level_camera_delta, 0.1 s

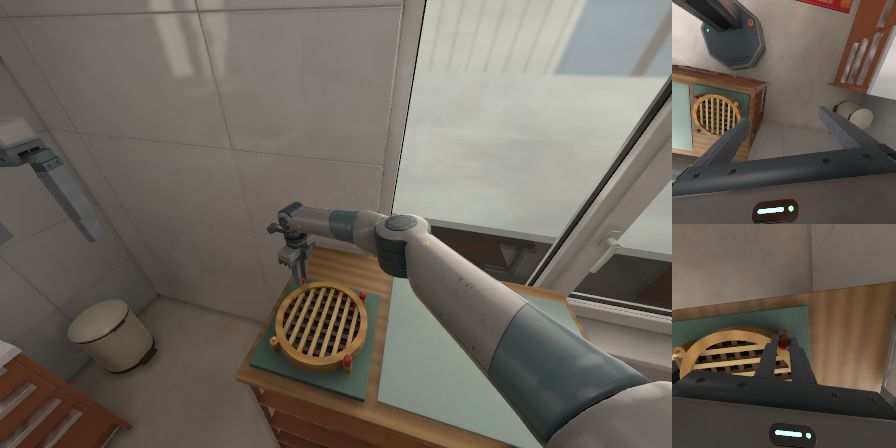R -118 653 570, 0 100 0, 51 0 86, 21. L -451 240 300, 0 100 0, -100 0 -7, 128. Base. Camera 739, 0 59 81, 100 0 0

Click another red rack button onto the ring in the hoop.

R500509499500500500479 L500500500 B500500500
